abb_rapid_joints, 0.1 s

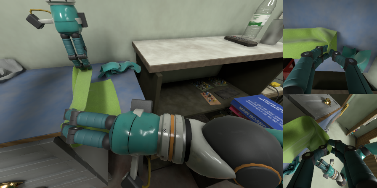R joints 27 34 -59 118 52 -13 -62, 301 116 903, 24 96 -11, -65 24 72, 0, tips 0 -5 146, 12 3 147, -12 3 147. L joints 89 53 -84 87 94 -77 -115, 510 185 916, 1 0 -100, 97 24 0, 0, tips 0 3 146, 12 -8 147, -12 -7 148. Torso joints 487. Base. Head 0 40. Camera 193 0 1053, 77 0 -64, 0 -100 0
T_ROB_R: MoveAbsJ [26.5,33.8,-59.3,118.4,51.7,-12.8,-61.6], vmax, fine, tool0;
T_ROB_R: g_MoveTo 0.0;
T_ROB_R: Set_thumb [0.0,-5.5,146.1];
T_ROB_R: Set_index [11.5,2.8,147.4];
T_ROB_R: Set_middle [-11.5,3.2,147.0];
T_ROB_L: MoveAbsJ [89.1,53.3,-84.1,87.2,94.2,-77.2,-114.6], vmax, fine, tool0;
T_ROB_L: g_MoveTo 0.0;
T_ROB_L: Set_thumb [0.0,3.5,145.6];
T_ROB_L: Set_index [11.5,-7.8,147.1];
T_ROB_L: Set_middle [-11.5,-6.8,147.9];
Set_torso [486.7];
Set_base [0.0,0.0,0.0];
Set_head [0.0,40.0];

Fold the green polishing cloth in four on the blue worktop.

T_ROB_R: MoveAbsJ [30.4,39.5,-65.3,116.5,55.8,-4.0,-62.6], vmax, fine, tool0;
T_ROB_R: Set_thumb [0.0,16.1,133.9];
T_ROB_R: Set_index [11.5,-15.1,138.1];
T_ROB_R: Set_middle [-11.5,-12.2,138.8];
T_ROB_L: MoveAbsJ [88.6,49.4,-84.3,84.3,92.8,-76.4,-113.4], vmax, fine, tool0;
T_ROB_L: Set_thumb [0.0,-15.7,134.8];
T_ROB_L: Set_index [11.5,8.1,139.8];
T_ROB_L: Set_middle [-11.5,12.1,138.9];
